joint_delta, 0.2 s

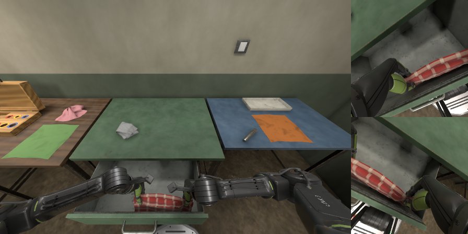R joints 47 35 -92 130 29 -86 100, 256 -47 789, -36 16 -92, 93 0 -37, 0, tips 15 34 126, 24 47 125, 9 51 127, -10 43 56, -22 42 51. L joints 25 52 -62 131 38 -84 74, 262 155 786, -46 -13 -88, -88 -2 47, 0, tips 15 -34 126, 24 -50 126, 6 -50 127, -10 -43 56, -22 -41 51. Torso joints 435. Base. Head 0 41. Camera 106 0 1412, 75 0 -66, 0 -100 0

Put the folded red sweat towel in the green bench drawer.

R477494471452426541495500t502522493i498494497m497491494r500500500l500500500 L449504474478358587511499t502480494i497508498m499510494r499500500l501500501 B500500500
